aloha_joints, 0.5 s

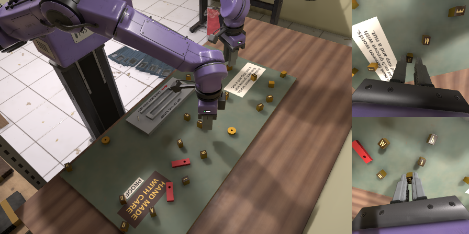R joints 117 -14 23 60 2 -69 18, 588 -16 70, 0 -1 -100, -55 84 -1, 13. L joints 140 25 8 110 -30 -45 101, 472 290 54, 0 0 -100, -90 43 0, 22. Torso joints 712. Camera 871 -423 687, -46 46 -76, 76 64 -8
[2.451, 0.443, 0.137, 1.914, -0.527, -0.777, 1.754, 0.23, 2.047, -0.245, 0.401, 1.051, 0.029, -1.197, 0.311, 0.14, 0.712]

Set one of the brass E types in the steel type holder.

[2.452, 0.442, 0.137, 1.914, -0.526, -0.778, 1.755, 0.23, 2.207, -0.159, 0.637, 1.430, -0.278, -1.123, -0.377, 0.06, 0.712]
